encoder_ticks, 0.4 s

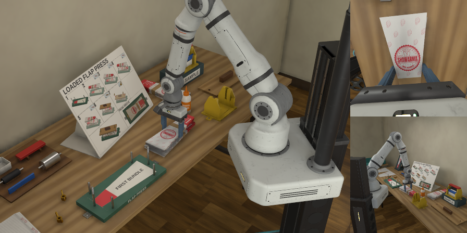R joints 45 38 129 0 13 -91, 342 -280 835, 0 0 -100, 72 -70 0, 69. Torso joints 547. Base. Camera 587 1210 1943, -14 -81 -57, -99 17 0
2558,2477,3514,2051,2201,1013,69,547,0,0,2048

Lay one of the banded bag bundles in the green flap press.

2537,2331,3511,2049,2350,1118,64,547,0,0,2048
